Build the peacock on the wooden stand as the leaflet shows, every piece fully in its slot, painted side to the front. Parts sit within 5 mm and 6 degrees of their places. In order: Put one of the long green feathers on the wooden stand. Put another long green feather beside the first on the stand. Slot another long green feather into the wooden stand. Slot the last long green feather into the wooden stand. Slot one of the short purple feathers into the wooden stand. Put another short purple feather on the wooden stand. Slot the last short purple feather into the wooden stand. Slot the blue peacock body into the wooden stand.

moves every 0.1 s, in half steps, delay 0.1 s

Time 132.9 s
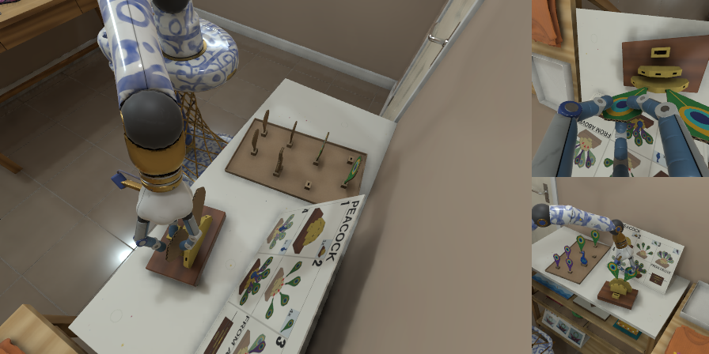C558 R457615285490593465576529559031t500477646i518511647m478514646e440535381

Rt500498501m500499500
Rm502499500
hold
R500498502
R499494504
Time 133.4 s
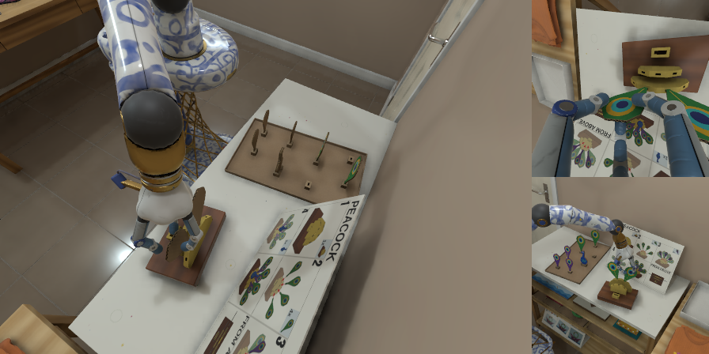C558 R457615285490593465576529559038t500473647i523514647m477514646e440535381

R501486504
R506472509
R511462515
R526460520496500497500
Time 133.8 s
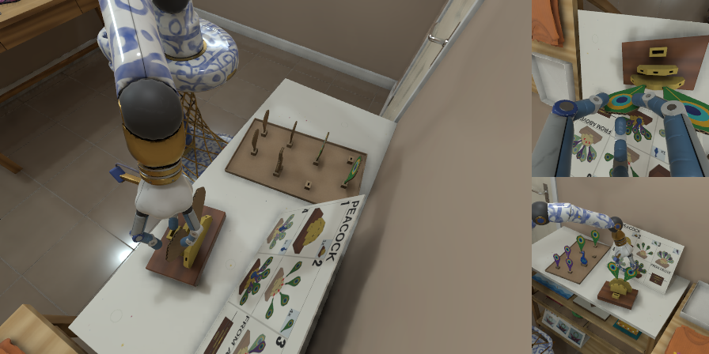C558 R458610287490593465576530559038t500473647i523514647m477514646e440533383

R545466522495498495500
R566476524491498492500
R583486525490498488500
R592494531488496487500
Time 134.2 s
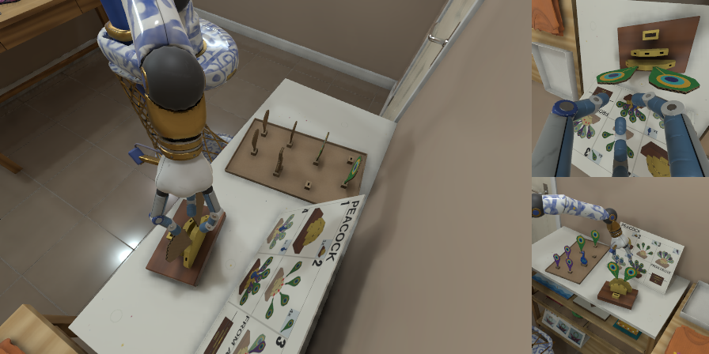C558 R473604292497591459577528558038t500473647i523514647m477514646e444525389

R595498536488496487500
R594500540488498487500
R593502542488498487500
R591502542486496487500
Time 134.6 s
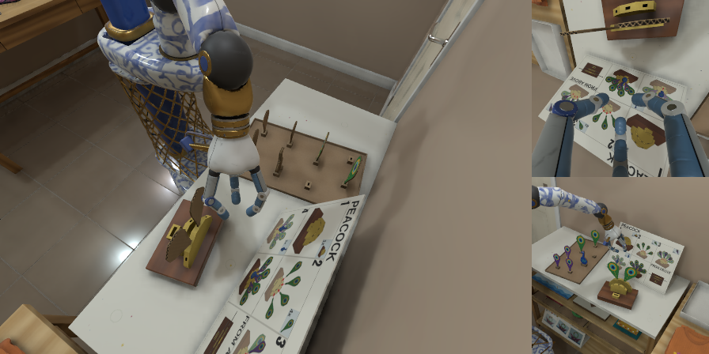C558 R493604301506587451578527557038t500473647i523514647m477514646e451519396

R591502542487496485500
R593502542489496485500
R593502542488496487500
R591504546489498492500
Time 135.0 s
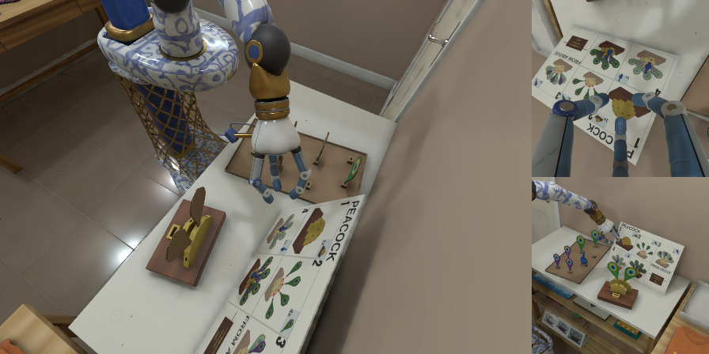C558 R512604309515582444579524557038t500473647i523514647m477514646e458517401

R588508549491500496500
R584514556493502503500e564510536
R579520561496504509500e564516536
R574524567497506516500e566524534
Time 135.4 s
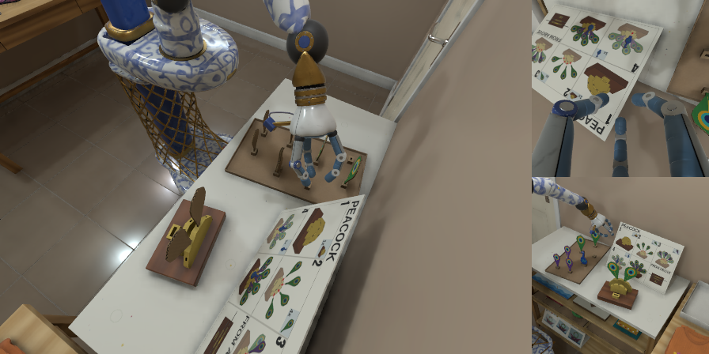C558 R532607322514578439579528554038t500473647i523514647m477514646e475519411

R574524569498506518500e565532532
R573526570498506518500
R573528570500506518500
R571528570500506520500
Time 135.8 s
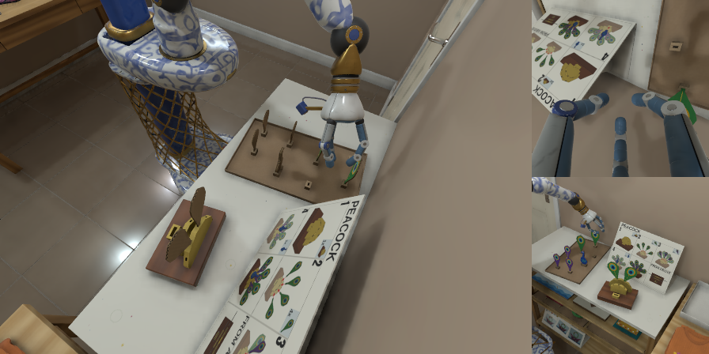C558 R548613337501579438577539550038t500473647i523514647m477514646e489527418

R571528570500506518500
R570526566498506518500
R565526561499506516500
R552524546499506514500
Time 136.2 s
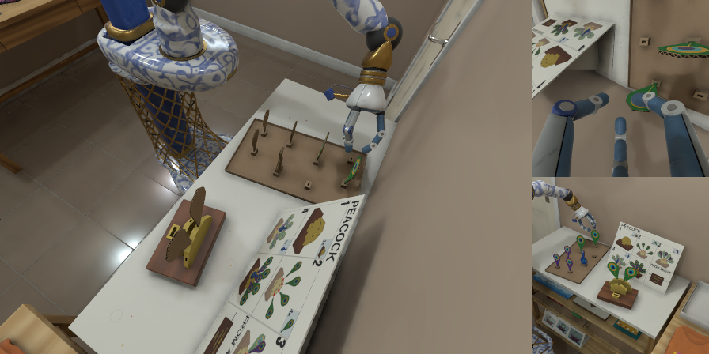C558 R561618350488578438574549547038t500473647i523514647m477514646e499539422

R535522528498504510500
R518518510
R508510500500500502500
R501504496
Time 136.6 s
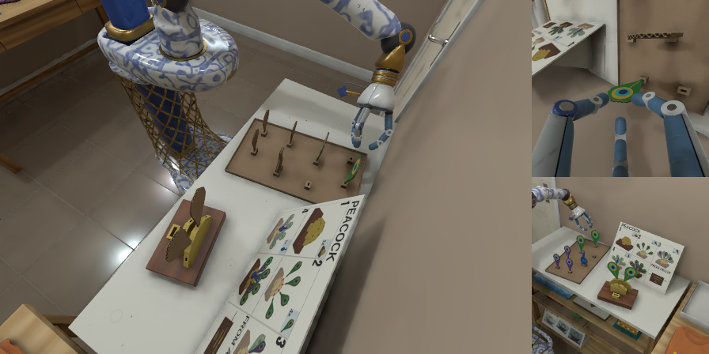C558 R568622355482576438572553545038t500473647i523514647m477514646e507554424

hold
hold
hold
R501508494t500506500i496497500m503498501
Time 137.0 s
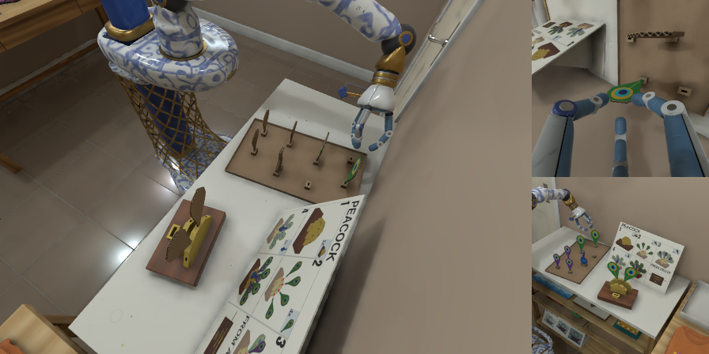C558 R568622355482576438572554545038t500473647i523514647m477514646e507554424

R501518486
R498526479500502500500t500506500i496497500m504497500
R495528476t500506500i495497500m505497500
R493528476t500506500i495497500m505497500
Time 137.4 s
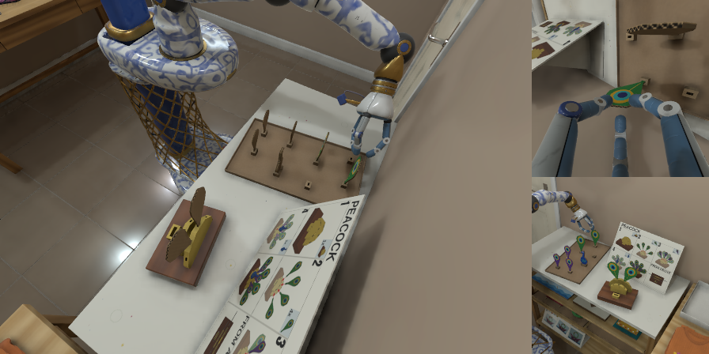C558 R568628351481576438572554544026t500480647i519511647m481511647e508560422

R492526478t500506500i495497500m505497500
R493520484t500506500i495497500m505497500
R494514491t500506500i495497500m505497500
R497506495t500506500i495497500m505497500
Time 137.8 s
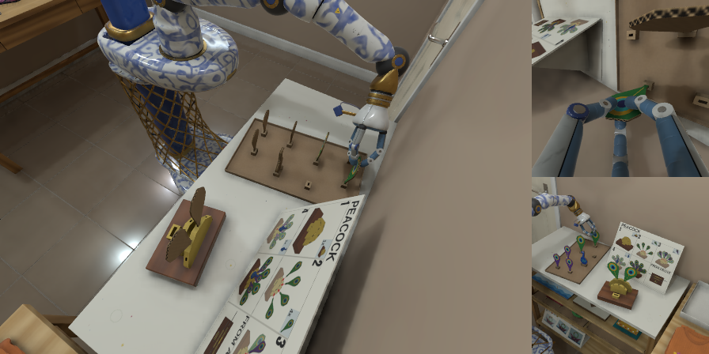C558 R566632347481576438572554544012t500488647i513507647m487508647e507563420

R498502498t500506499i495497499m506497499
Rt500506499i495497499m506497499
Rt500501499i495497499m501499499
Ri495498500
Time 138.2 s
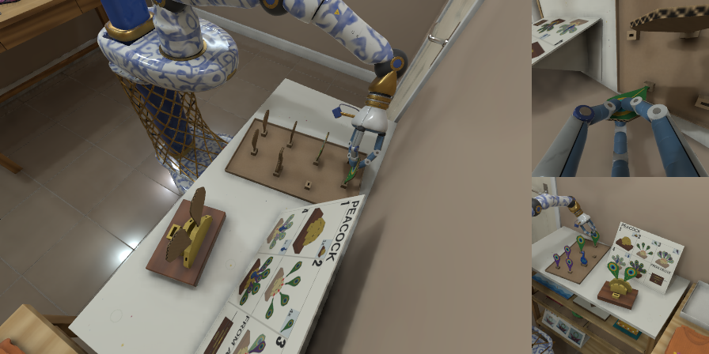C558 R566633347481576438572554544004t500492647i509504647m489507648e507563419

Rt500503499i498500499m504497498
Rt500515492i484492489m520489488
Rt500527482i471484474m533481473
Rt500533474i464479461m540477460
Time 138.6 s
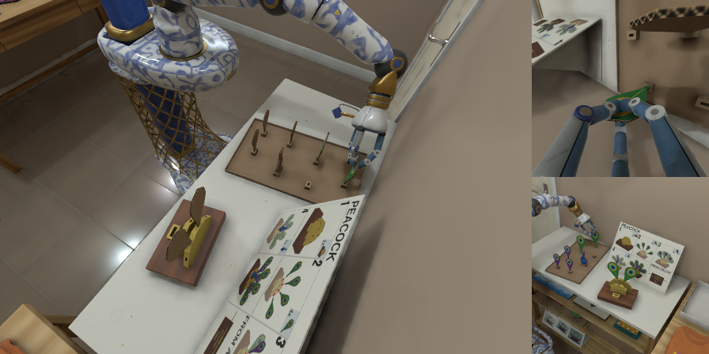C558 R566633347481576438572554544000t500494646i506503646m491506647e507563419

R500496500t500531476
R500490500i465480463m538477461
R500486500
R500482500
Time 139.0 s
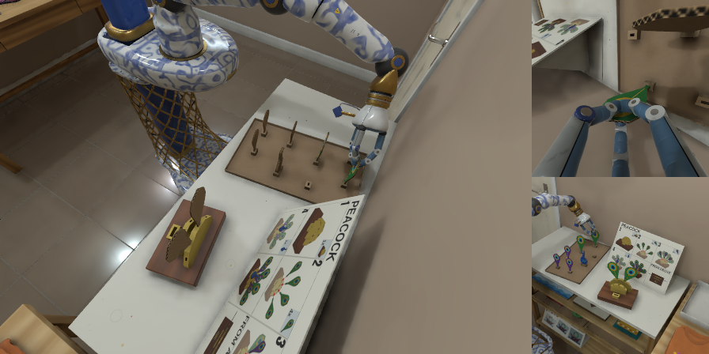C558 R566631347481576438572553544000t500495645i506503645m491506647e507562419

R500478500
R500476500
R498474500
R498474500
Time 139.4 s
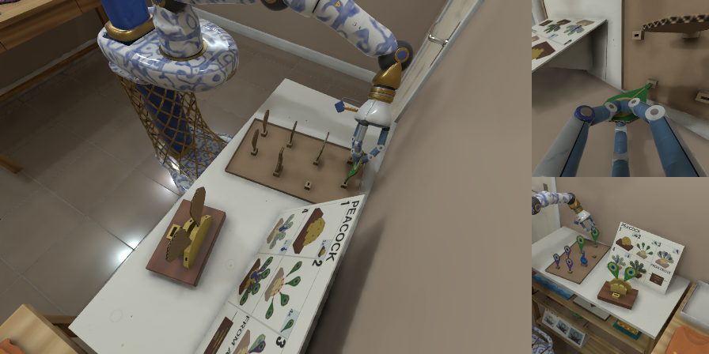C558 R566626347481576438572553544000t500495645i506503645m491506646e506559420

R500480500
R500486500
R500492500
hold
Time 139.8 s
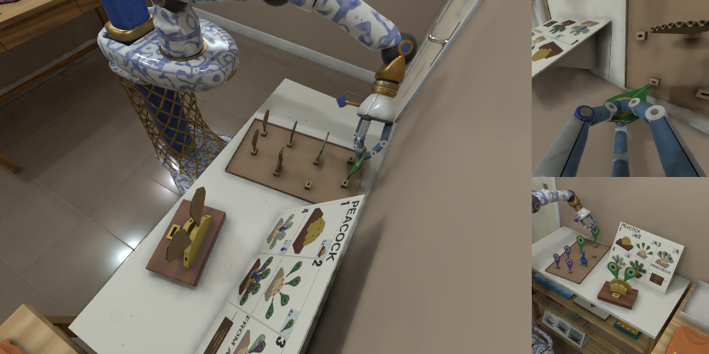C558 R566623347481576438572553544000t500495645i506503645m491506646e506558420

hold
R492496498500500498500
R480492498501498494500
R460486498505496487500
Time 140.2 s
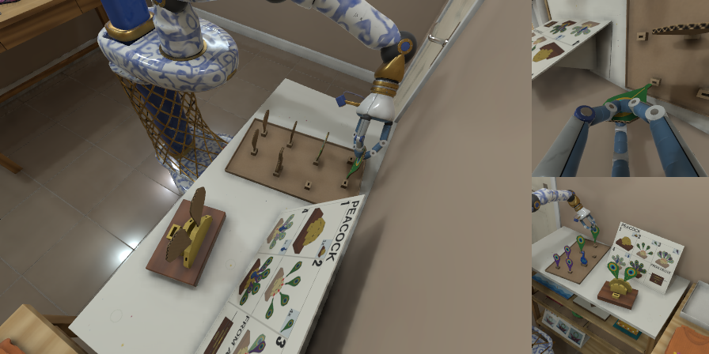C558 R564622347483577438573552545000t500495645i506503645m491506646e504552420

R442480496508494483500
R425474497510494480500
R417472497513494476500
R413472498513494476500t500530476
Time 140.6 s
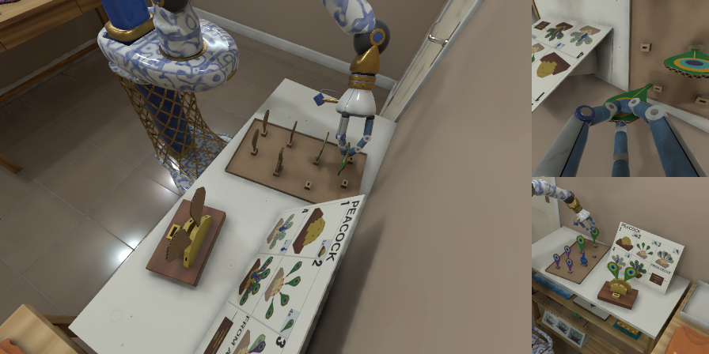C558 R552618346496581442577539550000t500495645i506503645m492506646e495533420

R413472498513492476500
R415472498513492476500
R415474498513494476500
R423476498511494478500
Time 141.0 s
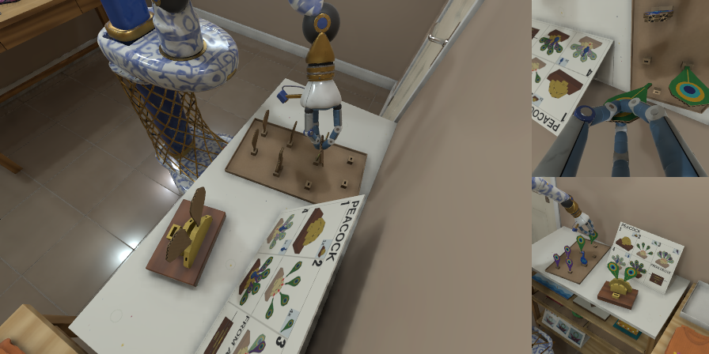C558 R533612346515585450579520557000t500495645i506503645m492506646e475514420

R433480496510494482500
R451486498507496487500
R472492498504498493500
R488496499
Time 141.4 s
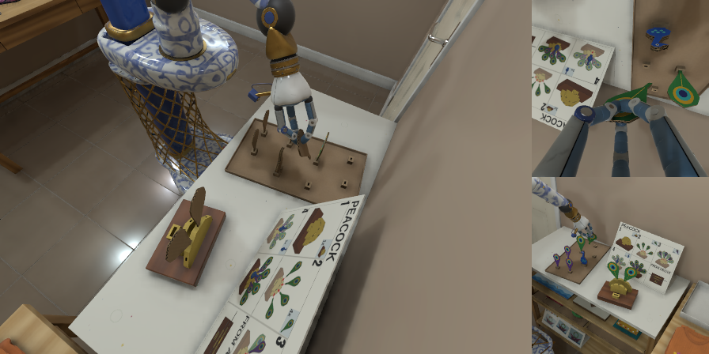C558 R521608346528585455579507561000t500495645i506503645m492506646e458506419

hold
R500502500502500500500
hold
hold
